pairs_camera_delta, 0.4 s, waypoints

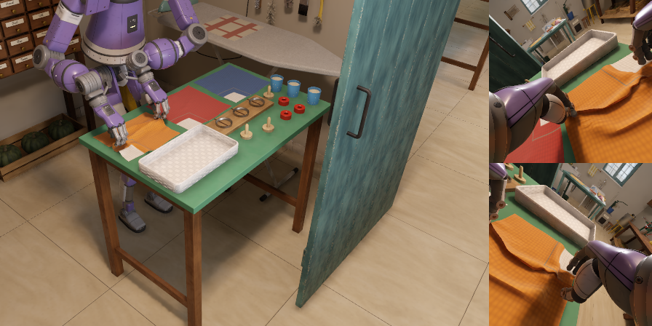R -469 -92 1735, -6 79 61, 78 42 -46, 39, tips 15 20 124, 21 74 126, 4 73 126, -12 73 121. L -349 -187 1855, -5 79 61, -79 -41 46, 0, tips 12 -59 117, 21 -48 122, 4 -66 125, -12 -57 122. Base. Camera 1853, 5 -79 -61

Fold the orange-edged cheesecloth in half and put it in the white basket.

R: position x=-1 y=-2 z=-3 rotation rx=-0.1 ry=+0.4 rz=-0.6 grip=-1 thumb thumb_x=+0 thumb_y=+1 thumb_z=+0 index index_x=+0 index_y=-1 index_z=-1 middle middle_x=+0 middle_y=+0 middle_z=+0 ring ring_x=+0 ring_y=+0 ring_z=+0 | L: position x=+0 y=-5 z=-2 thumb thumb_x=+8 thumb_y=-19 thumb_z=-13 index index_x=-2 index_y=+14 index_z=-7 middle middle_x=+1 middle_y=+10 middle_z=-4 ring ring_x=+0 ring_y=+0 ring_z=+0 | base forward=+0 left=+0 turn_left=+0.0
